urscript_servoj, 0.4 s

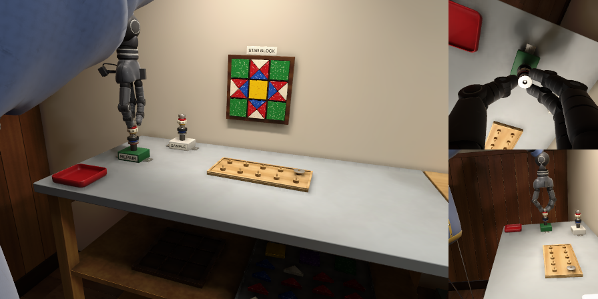R joints 120 -11 -103 88 -72 30 152, 620 331 127, -1 0 -100, 79 61 -1, 14, tips 0 -19 176, 15 19 178, -15 17 178. Torso joints 464. Camera 105 -457 331, 74 60 -31, 64 -77 3
servoj([2.0860, -0.1916, -1.7936, 1.5359, -1.2635, 0.5175, 2.6616])
rq_move(231)
set_thumb([0.000, -0.019, 0.176])
set_index([0.015, 0.019, 0.178])
set_middle([-0.015, 0.017, 0.178])
set_torso([0.464])

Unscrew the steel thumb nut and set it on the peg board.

servoj([2.1434, -0.1952, -1.8619, 1.5561, -1.1585, 0.5695, 1.9512])
rq_move(255)
set_thumb([0.000, 0.004, 0.166])
set_index([0.015, 0.001, 0.171])
set_middle([-0.015, 0.001, 0.171])
